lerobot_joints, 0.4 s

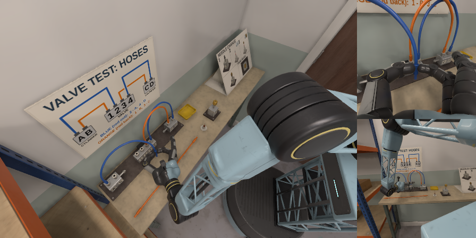R joints -24 64 8 98 76 -78 71, 813 140 129, 69 -69 -24, -71 -70 -2, 3, tips 0 -15 157, 30 95 176, 0 12 159, -30 95 177. Torso joints 619. Camera 624 401 831, 16 -55 -82, -96 -30 1
{"j1.pos": -24.2, "j2.pos": 64.4, "j3.pos": 8.1, "j4.pos": 97.8, "j5.pos": 76.0, "j6.pos": -78.5, "j7.pos": 71.3, "grip.pos": 2, "thumb_x.pos": 0.0, "thumb_y.pos": -15.0, "thumb_z.pos": 157.0, "index_x.pos": 30.3, "index_y.pos": 94.9, "index_z.pos": 176.1, "middle_x.pos": 0.0, "middle_y.pos": 11.7, "middle_z.pos": 159.1, "ring_x.pos": -30.3, "ring_y.pos": 94.6, "ring_z.pos": 176.6, "t1.pos": 618.9}

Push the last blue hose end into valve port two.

{"j1.pos": -26.2, "j2.pos": 74.3, "j3.pos": 5.8, "j4.pos": 75.0, "j5.pos": 86.4, "j6.pos": -90.3, "j7.pos": 59.2, "grip.pos": 0, "thumb_x.pos": 0.0, "thumb_y.pos": 2.3, "thumb_z.pos": 146.1, "index_x.pos": 30.3, "index_y.pos": 95.2, "index_z.pos": 176.0, "middle_x.pos": 0.0, "middle_y.pos": -15.3, "middle_z.pos": 140.2, "ring_x.pos": -30.3, "ring_y.pos": 94.3, "ring_z.pos": 176.7, "t1.pos": 618.9}
